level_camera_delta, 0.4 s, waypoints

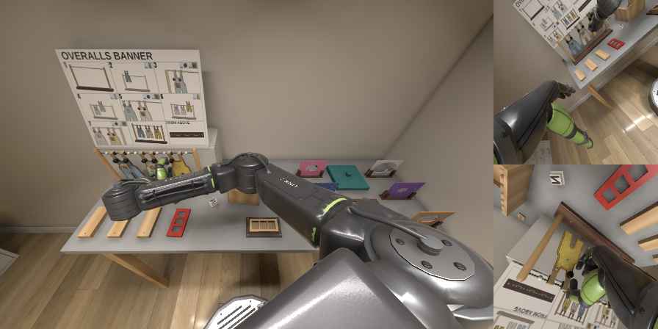R -267 390 409, -2 -13 99, -11 99 13, 11, tips 18 28 106, 17 66 108, 6 43 73, -10 40 66, -21 39 59. L -568 324 -53, 1 100 1, -11 1 -99, 96, tips 15 12 123, 21 -106 124, 4 -106 125, -13 -107 122, -28 -104 102. Base. Head -30 44. Camera 563, 0 69 72, 100 0 0

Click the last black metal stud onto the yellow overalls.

R520505461493499510502t499498500i500501500m500500500r500500500l500500500 L499500500 B500500500
